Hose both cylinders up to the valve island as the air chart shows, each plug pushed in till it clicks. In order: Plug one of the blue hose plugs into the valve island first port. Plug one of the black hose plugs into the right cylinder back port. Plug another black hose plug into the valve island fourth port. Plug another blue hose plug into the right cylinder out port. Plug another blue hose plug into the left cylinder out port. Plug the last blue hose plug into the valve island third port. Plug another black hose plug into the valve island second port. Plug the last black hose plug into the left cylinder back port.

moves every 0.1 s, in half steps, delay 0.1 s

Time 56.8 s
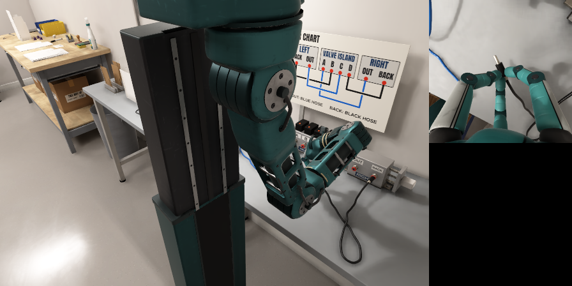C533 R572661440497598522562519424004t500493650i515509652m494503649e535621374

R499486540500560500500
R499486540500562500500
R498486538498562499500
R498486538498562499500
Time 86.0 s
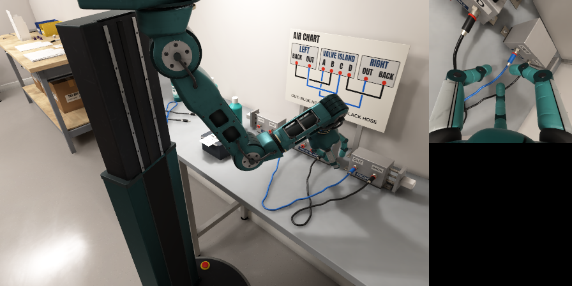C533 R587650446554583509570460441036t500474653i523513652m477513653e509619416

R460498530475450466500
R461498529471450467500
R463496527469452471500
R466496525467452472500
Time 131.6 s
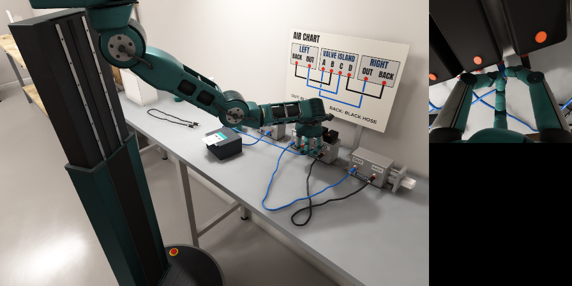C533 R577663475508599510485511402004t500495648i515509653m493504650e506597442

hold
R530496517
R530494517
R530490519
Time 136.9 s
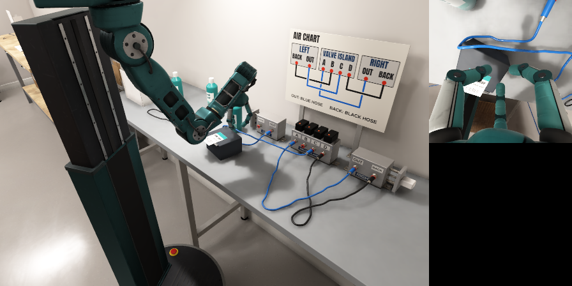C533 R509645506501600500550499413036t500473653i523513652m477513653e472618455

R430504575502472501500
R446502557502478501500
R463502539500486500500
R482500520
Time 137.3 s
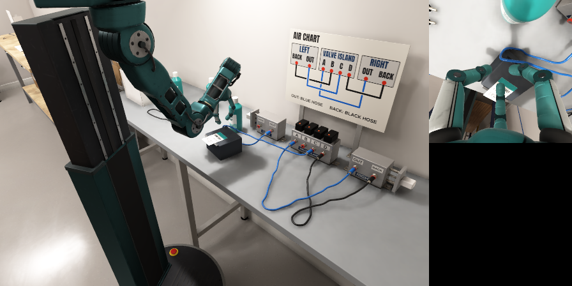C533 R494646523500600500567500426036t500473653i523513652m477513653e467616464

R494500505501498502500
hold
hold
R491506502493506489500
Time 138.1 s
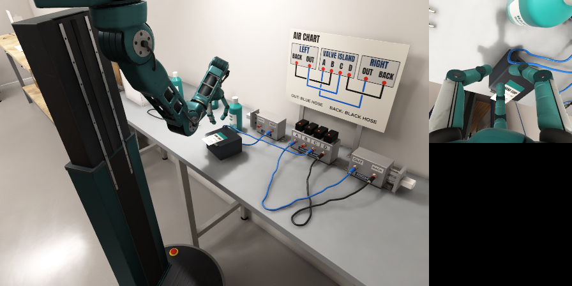C533 R489650524514598489560482422036t500473653i523513652m477513653e460618466

R476524503475522472500
R484530499478516477500
R491534495484512485500
R498538491492506491500
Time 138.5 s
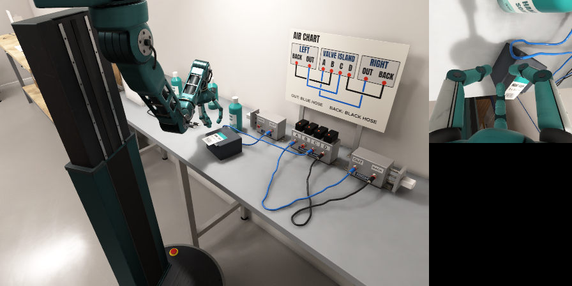C533 R485655524528591469543459420036t500473653i523513652m477513653e455617469

R507538490
R516526496500500500500
R522512504
R526504510
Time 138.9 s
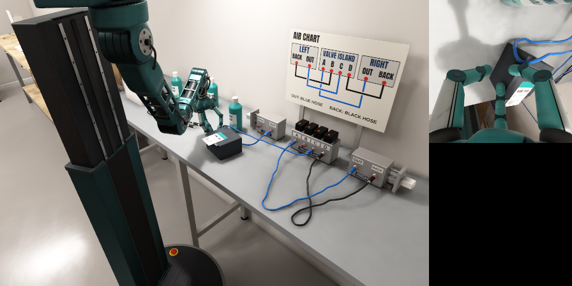C533 R486661523530589466541456420035t500473653i522513652m477513653e455618468

R530502513
R531502514i502501501
R531500514
R530500511
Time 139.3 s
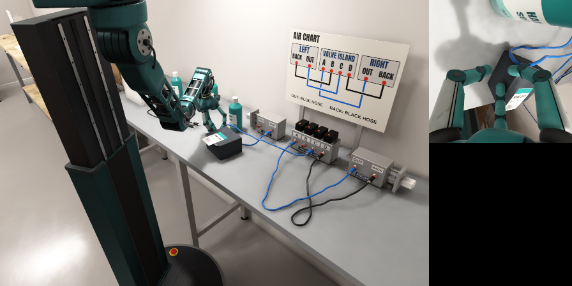C533 R491662526530589466540456420035t500474653i522512652m477513653e457616471

R526498510i502501501
R511484505
R498470501504498501500
R489460495511498505500i499500500
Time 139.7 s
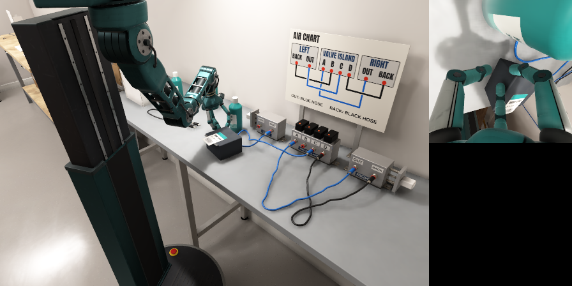C533 R495660528530589466540456420036t500474653i523513653m478513653e459614473

R487458488516498509500
R490460485523496513500
R492466483525496516500
R496474484523498515500
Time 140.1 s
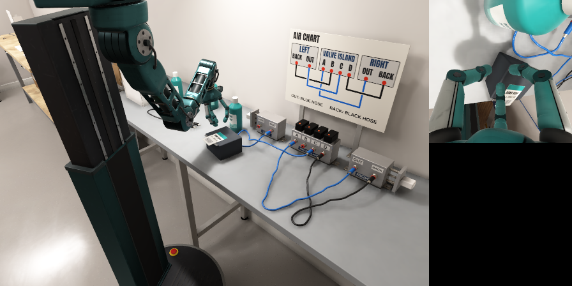C533 R492652526524595480545471415036t500474653i523513653m477513653e460617467

R498480487517498511500
R500488494
hold
hold
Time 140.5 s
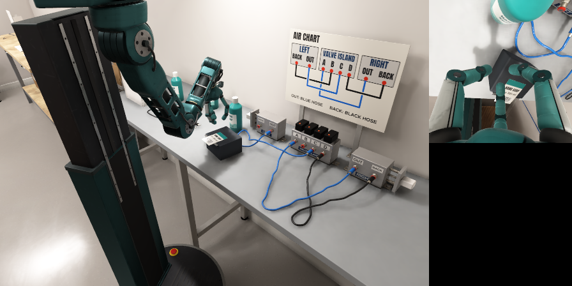C533 R492648524518598490548483414036t500474653i523513653m477513653e460619464

hold
R521498485502508501500t500503500i497498500m503498500
R545496469503514503500t500505500i495497500m505497500
R571494452507522504500t500501499i498499499m501499499
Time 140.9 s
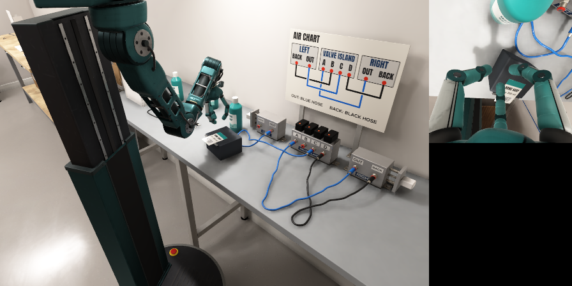C533 R493648523517598490546483413035t500474653i522513653m478513653e461619463

R588494443507528504500t500509497i488493495m511493495
R598494435507530504500t500502500i499499500m501499500
R601494434507530504500t500507498i491495496m509495496
R601496434509530505500t500514494i483490490m518490490
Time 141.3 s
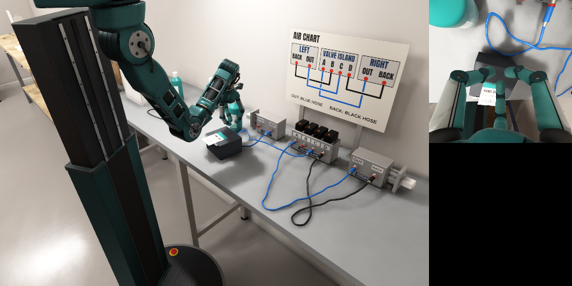C533 R510647512512599492530489405018t500481651i514508650m486508650e467619458

R601498432510530503500t500498501i503502502m497502502
R602502430508530502500
R601506432508530500500
R599510433510528501500
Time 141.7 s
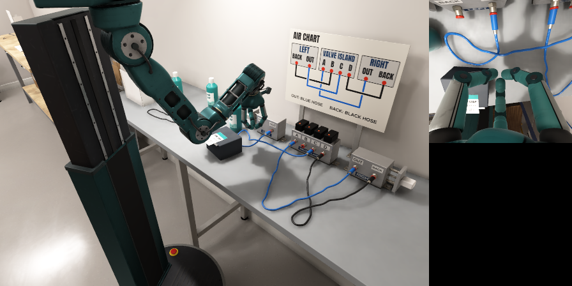C533 R534647496507600497506497400019t500481652i515508652m485509652e479616451

R599514433510526501500i502501500
R599518433508524500500
R599520433509522498500
R592518437509520498500
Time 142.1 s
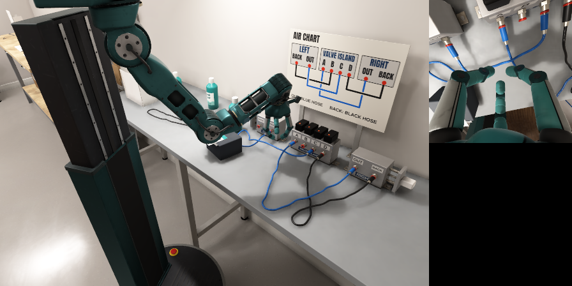C533 R552650484506600502489503401024t500479652i517510652m482510653e487613446

R584516443507518498500
R565512457505512497500
R542508471505508497500
R521504485502504499500
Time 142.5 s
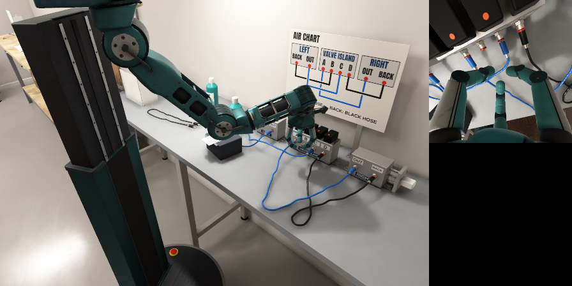C533 R571653472507599507476509403025t500479652i518510652m482510653e498606440

hold
hold
hold
hold
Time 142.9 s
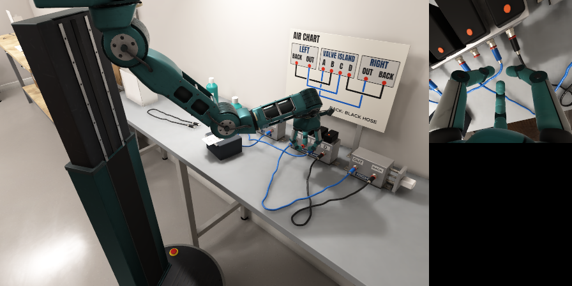C533 R572653470508599508475510404025t500479652i518510652m482510653e498605440

R510518509
R518532518
R521536521
R518532518
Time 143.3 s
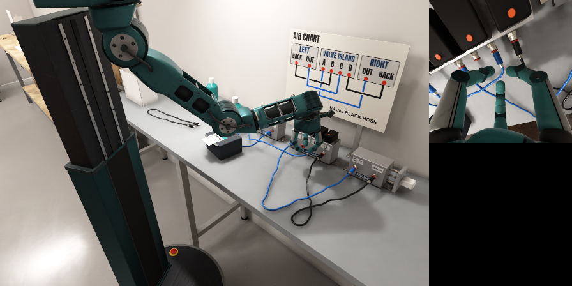C533 R574657472507599508475509404025t500479652i518510652m482510653e500603441

R512528510
R507522506
R505514504
hold
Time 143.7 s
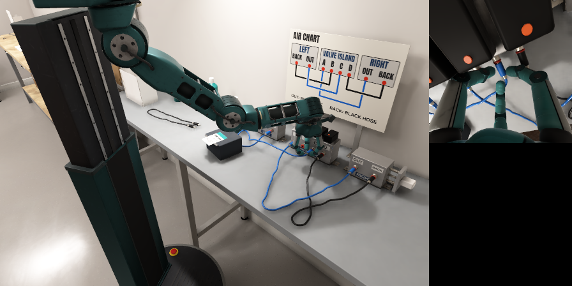C533 R576663474508599508475510404024t500480652i518510652m482510653e503600442

hold
Rt500502500i498499500m503498499
Rt500504500i496498500m505497499
Rm505497500
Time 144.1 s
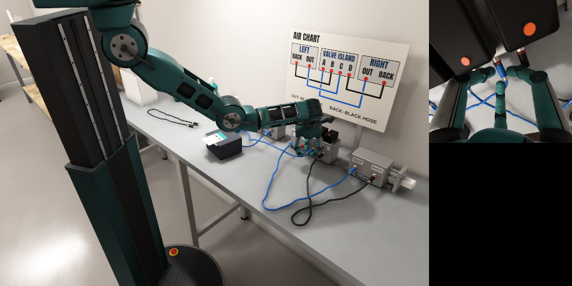C533 R576664474508599509476511404022t500482652i517510652m483510652e503600442

Rt500504500i501500500m504498500
Rt500504500m504498500
Rt500499501m505497500
R502500501t500510495i483490491m514492492
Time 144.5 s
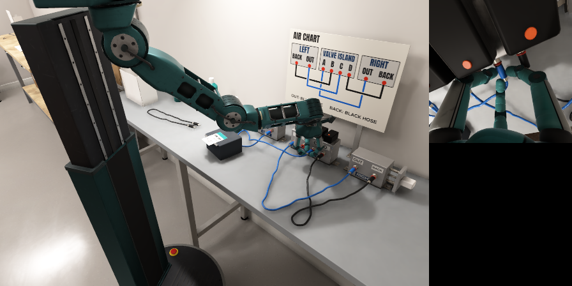C533 R577664475508599508475510404016t500486652i518510653m488507653e503600442

Rt500519489i470483481m524486482
Rt500524484i465480474m528484475
Rt500520487i468481477m527485478
Rt500522486i465480473m529483475
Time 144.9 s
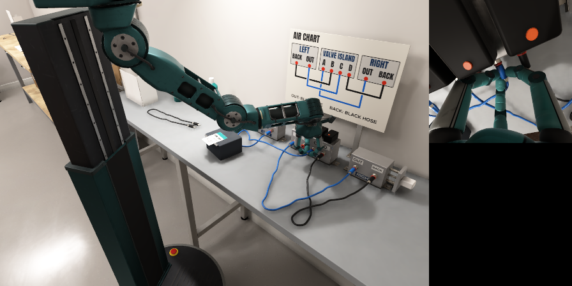C533 R577664475508599508475510404007t500492649i516509652m492504650e503600442

Rt500523484i462478469m531482471
Rt500524483i460477467m532481469
hold
hold
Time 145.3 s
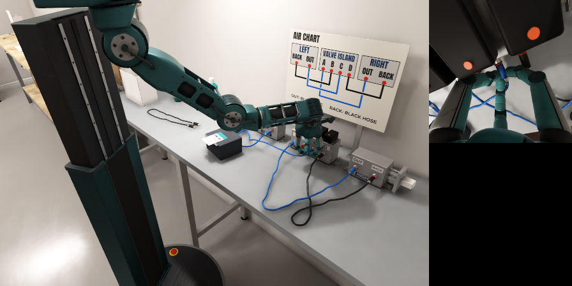C533 R577664475507599508475510404006t500493649i516509652m493504650e503600442

R502498501
R501498502
R506498508501498498500
R511496512
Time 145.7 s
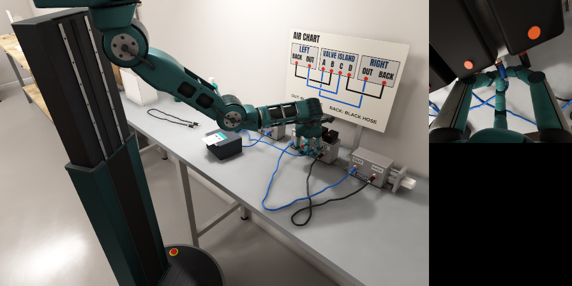C533 R576664475507599508475509404006t500493648i516509652m493504650e503600442

R516496515
R520496518501500496500
R522494519
R521494521
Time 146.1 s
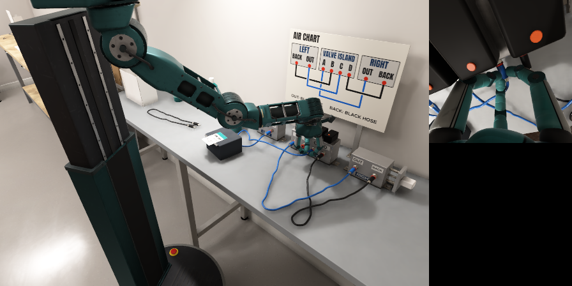C533 R577664475508599508476510404005t500494648i516509653m493504650e505598443

hold
R520496518
R514498515
R508498509500500500500
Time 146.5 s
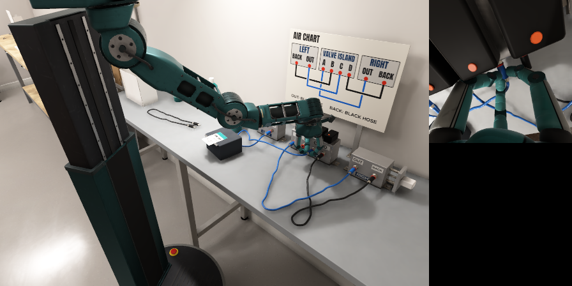C533 R577664475508599509476510404005t500495648i517510653m493504650e505598443

R503500503498500501500
R498500499498500501500
R498500499
R498502499499500502500
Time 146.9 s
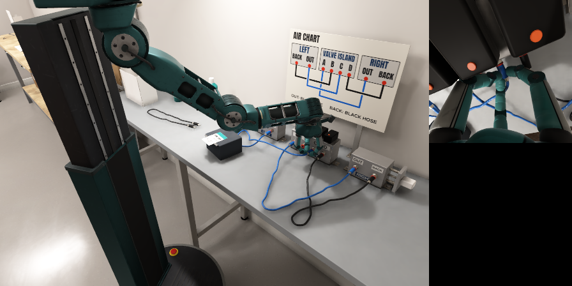C533 R577664475508599508476510404005t500494648i517510653m494504649e503600442

Ri460477465m531482470
Rt500520486i462478468m529483473
Rt500520485i461477467m530483472
Rt500522484i460476465m531482470
R498500499
hold
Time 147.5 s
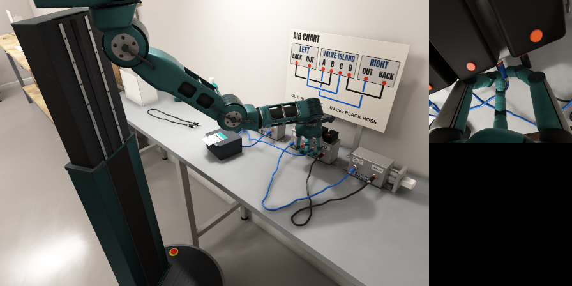C533 R577664475508599508476510404005t500494648i517510653m494504649e503600442

R501498502500500500500
R506498508501500498500
R514496515
R521492521501500496500
R524490524
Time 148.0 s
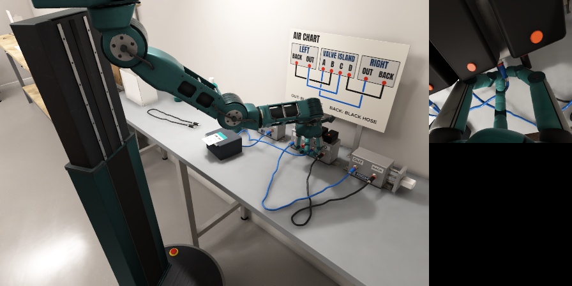C533 R577664475507599508476510404005t500495648i517510653m493504650e504599443

R524492526
R522494525501498496500
R522496525
R522498523
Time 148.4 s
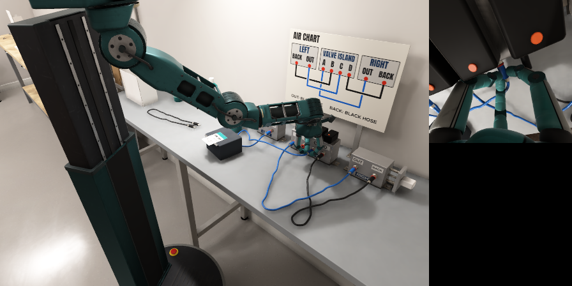C533 R577664476508599509476511404005t500495648i517510653m493504650e505598443

R525498522
R525496522
R525494520
R525490522
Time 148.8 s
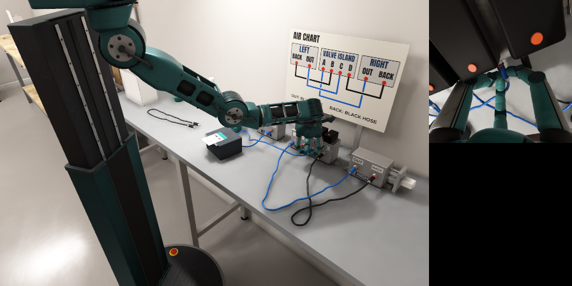C533 R577664476508599509476511404005t500495648i517510653m493504650e505598443

R524488524
R523490521499500496500
R522492523
R520496518499500498500
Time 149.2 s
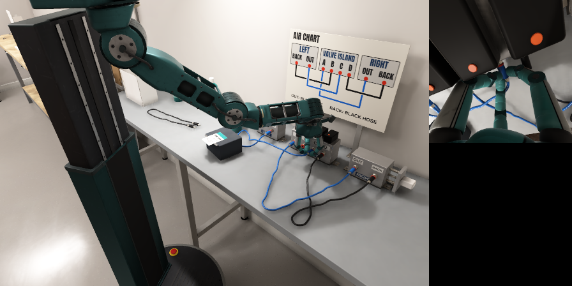C533 R577664476508599509476510404005t500495648i517510653m493504650e505598443

R511498512
R505500506498500501500
R500500500
R498500499
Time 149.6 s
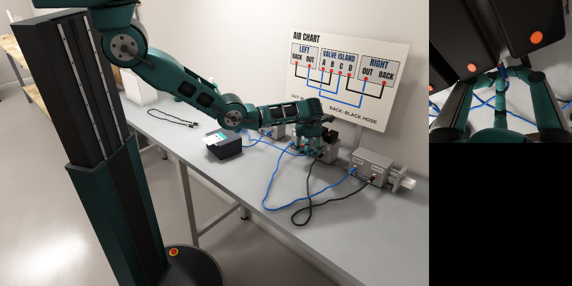C533 R577664475508599508476510404005t500495648i517510653m494504650e504599443

R498500499
hold
R498500499499502502500t500519486i461478468m529483473
Rt500517488i464479472m526485477
Rt500515490i467481475m524486480
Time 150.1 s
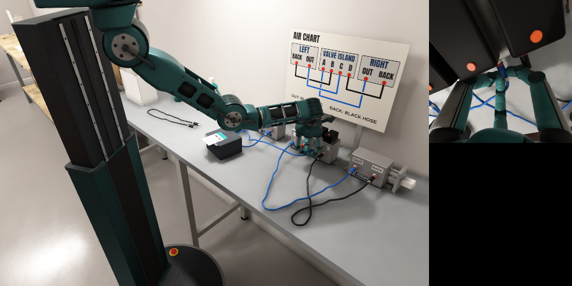C533 R577664475508599508475510404005t500495648i517510653m494504649e503600442

Rt500518488i464479472m527484477
Rt500510494i480488488m515491489
Rt500501500i499500500m501500500
Rt500499500i501500500m499500500
Rt500499500i501500500m499501500
